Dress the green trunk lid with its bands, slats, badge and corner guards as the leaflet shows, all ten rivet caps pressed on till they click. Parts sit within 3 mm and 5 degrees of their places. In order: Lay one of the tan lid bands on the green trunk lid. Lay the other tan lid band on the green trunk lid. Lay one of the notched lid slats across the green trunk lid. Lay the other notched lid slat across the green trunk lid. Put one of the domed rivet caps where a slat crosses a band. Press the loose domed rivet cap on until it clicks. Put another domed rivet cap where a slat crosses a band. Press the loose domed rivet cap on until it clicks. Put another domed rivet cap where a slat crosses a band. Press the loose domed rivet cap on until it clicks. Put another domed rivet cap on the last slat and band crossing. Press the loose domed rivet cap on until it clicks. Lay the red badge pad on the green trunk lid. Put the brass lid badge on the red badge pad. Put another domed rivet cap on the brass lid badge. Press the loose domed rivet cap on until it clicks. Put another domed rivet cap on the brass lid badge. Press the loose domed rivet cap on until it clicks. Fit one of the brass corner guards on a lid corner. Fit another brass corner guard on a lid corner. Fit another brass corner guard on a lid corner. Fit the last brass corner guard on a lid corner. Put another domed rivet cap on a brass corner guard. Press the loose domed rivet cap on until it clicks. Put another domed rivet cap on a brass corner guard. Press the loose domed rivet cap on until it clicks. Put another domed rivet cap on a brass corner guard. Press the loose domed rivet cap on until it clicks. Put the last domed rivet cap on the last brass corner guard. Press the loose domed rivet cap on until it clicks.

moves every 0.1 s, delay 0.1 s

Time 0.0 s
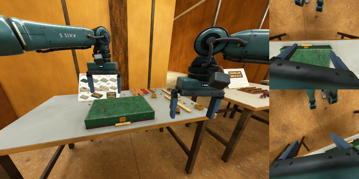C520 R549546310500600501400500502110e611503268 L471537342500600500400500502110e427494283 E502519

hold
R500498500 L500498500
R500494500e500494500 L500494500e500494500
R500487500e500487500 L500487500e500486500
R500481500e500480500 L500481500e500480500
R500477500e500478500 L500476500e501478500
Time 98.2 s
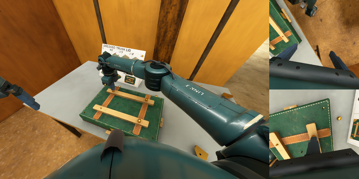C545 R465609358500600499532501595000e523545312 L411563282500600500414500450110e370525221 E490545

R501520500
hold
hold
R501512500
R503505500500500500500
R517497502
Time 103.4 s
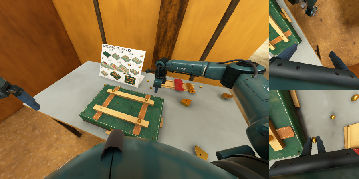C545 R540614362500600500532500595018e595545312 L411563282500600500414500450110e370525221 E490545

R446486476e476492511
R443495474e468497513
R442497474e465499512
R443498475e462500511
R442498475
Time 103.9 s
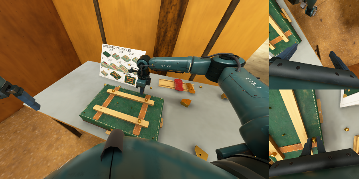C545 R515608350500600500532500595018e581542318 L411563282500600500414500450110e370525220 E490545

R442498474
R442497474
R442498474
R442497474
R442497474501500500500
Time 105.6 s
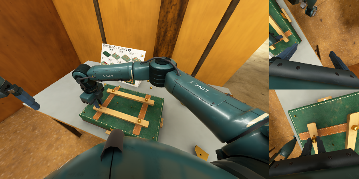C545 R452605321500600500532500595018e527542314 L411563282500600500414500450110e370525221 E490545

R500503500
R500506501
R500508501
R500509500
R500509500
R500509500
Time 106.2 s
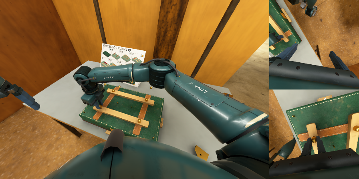C545 R452608322500600500532500595018e527544313 L411563282500600500414500450110e370525221 E490545

R500507500
R500505500
hold
hold
R500501500500500500510
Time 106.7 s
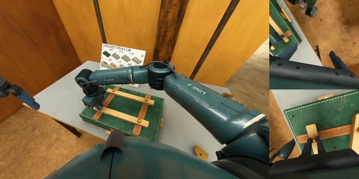C545 R452611321500600500532500595018e526546313 L411563282500600500414500450110e370525221 E490545

R500501500500500500508
hold
hold
R500497500
R500493500
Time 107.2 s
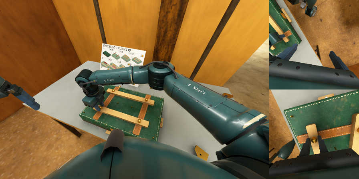C545 R452611321500600500532500595026e526546313 L411563282500600500414500450110e370525221 E490545

R501491500
R501493500
R500495500500500500474
hold
hold
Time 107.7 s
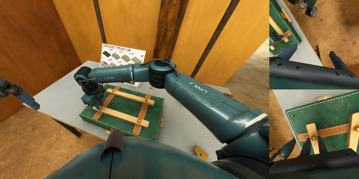C545 R453608321500600500533500595019e527544313 L411563282500600500414500450110e370525221 E490545

hold
R500503500
R500508500
R500511500
R501515500
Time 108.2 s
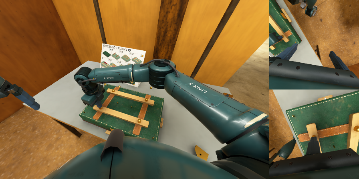C545 R452608322500600500532500595000e526544314 L411563282500600500414500450110e370525221 E490545

R501517500
hold
hold
R500510500
R503502500500501500500
R517493498500505500500
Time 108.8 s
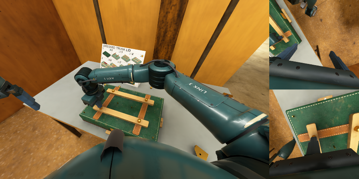C545 R452609322499600500532500595000e526544314 L410563282500600500414500450110e370525221 E490545

R534486496500509500500
R548486495500514501500
R556494494500518500540
R560498494500521499540
R560499493500521499540
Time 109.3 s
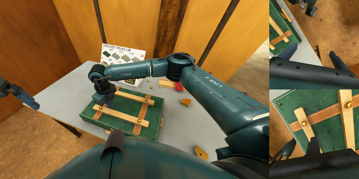C545 R471604320499600501550500587001e546541320 L411562282500600500414500450110e370525221 E490545

R561499493500521500540
R560500493500520500540
R555499494499516499540
R546499495499511499540
R534500496500506499537
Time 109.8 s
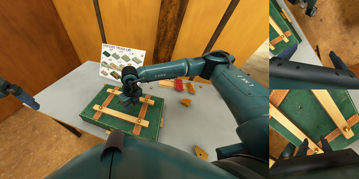C545 R498604317499600501575500566042e576540319 L411563282500600500414500450110e370525220 E490545

R523501497500503499500
R512500498
R505500500
hold
hold
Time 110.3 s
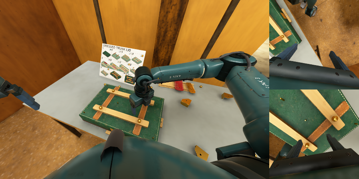C545 R512604315500600501580500560083e586539316 L411563282500600500414500450110e370525221 E490545

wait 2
B499499505
B496497515
B493495527
B490493537
B488491547
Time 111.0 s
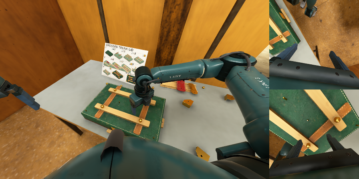C546 R512604315500600501580500560083e586539316 L411563282500600500414500450110e370525220 E490545

B485489556
B483488564
B482487571
B481486576
B480484579
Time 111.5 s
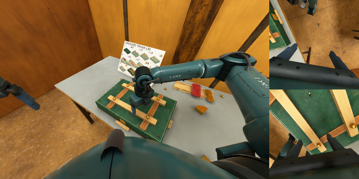C545 R512604315500600501580500560083e586539317 L411563282500600500414500450110e371525221 E490545

B479484582
B479483583
B480484582
B480484580
B481485577
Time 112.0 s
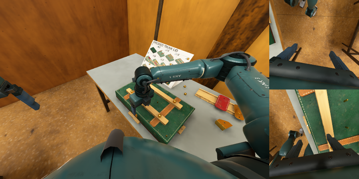C545 R512604316500600501580500560083e584539318 L411563282500600500414500450110e372525216 E490545

B482486571
B484488564
B486490555
B488492546
B490493538
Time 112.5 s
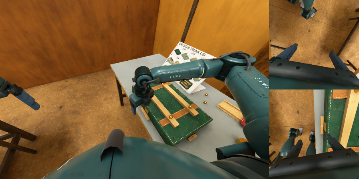C545 R512604316500600501580500560083e586539317 L411563282500600500414500450110e370525221 E490545

B493495527
B496497515
hold
hold
B500500500
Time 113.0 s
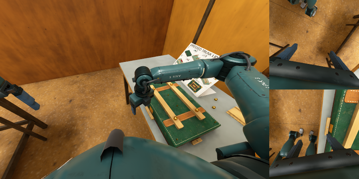C545 R512604315500600501580500560083e586539317 L411563282500600500414500450110e370525221 E490545

E511500
E529500
E542500
E540500
hold
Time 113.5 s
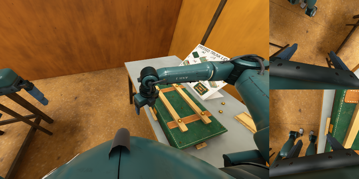C545 R519604315500600501585500553083e593539309 L416563290500600500410500457110e370525232 E495545

hold
hold
hold
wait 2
R501499500
R506496498500501500500
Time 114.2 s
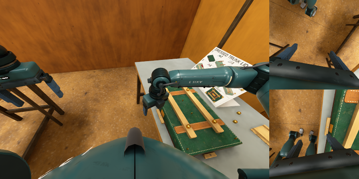C545 R527604313500600501589500545083e600539301 L421563298500600500406500466110e371525244 E500545

R514493496500503500500
R530494491500507500500
R545497487500510499500
R555501484500514499500
R559503483500516500500
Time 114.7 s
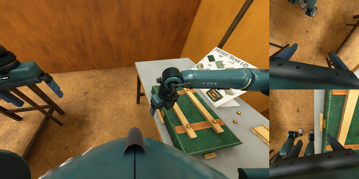C545 R538601310500600501593499537083e611538293 L421563298500600500406500466110e371525244 E500545

R562504482499517500500
R560503482500518500500
R560503482500519500500
R560503481500520500500
R560504482499521499500
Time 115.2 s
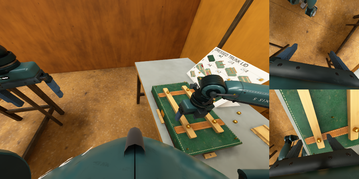C545 R569603301500600501600500507083e634539263 L421563298500600500406500466110e371525244 E500545

R559504482499521499500
R559504482500522500500
R558503482500522500500
R559503483500522499500e496500449 Le500500500
R558503483500522499500e494502456
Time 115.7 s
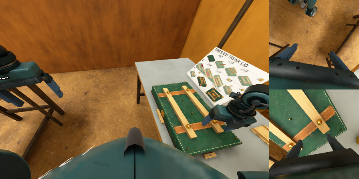C545 R600605293500600500595500468083e639537229 L421563298500600500406500466110e371525244 E500545

R559504482500522500500e492501461
R558503482500522500500e492499469
R558503483500521499500e493500476
R558503483500521499500e494500483
R558504483500520500500e495501487
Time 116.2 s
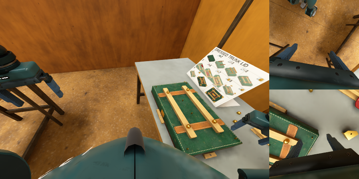C545 R631606284500600500575500434083e636537210 L421563298500600500406500466110e371525244 E500545

R558504483500520500500e497501492
R559503482500519499500e499502498
R561503482500519499500e501502503
R561503482500518499500e503502508
R560504483500516499500e505501514
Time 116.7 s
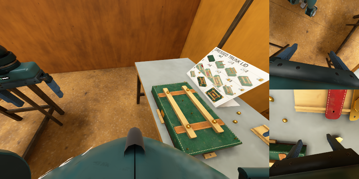C545 R662608275500600500547500412083e635538207 L421563298500600500406500466110e371525244 E500545

R560505483500514499500e506502520
R559509483500512500500e507503527
R549517487500507500500
R536525491
R521523496500500498500
